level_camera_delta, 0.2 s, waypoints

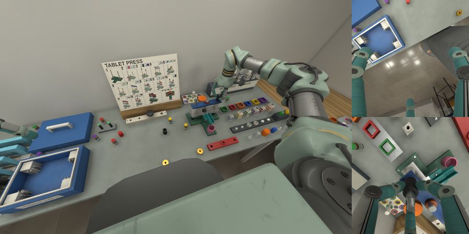R 275 493 565, 1 100 -1, -80 0 -60, 22, tips 0 -18 146, 17 10 146, -17 10 147. L -408 232 108, 0 100 0, 95 0 31, 142, tips 0 82 147, 71 -41 147, -71 -41 147. Base. Camera 683, 0 78 63, 100 0 0

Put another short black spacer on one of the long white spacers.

R501500500500500500485t500503499i497498499m503498499 L500500500 B500500500
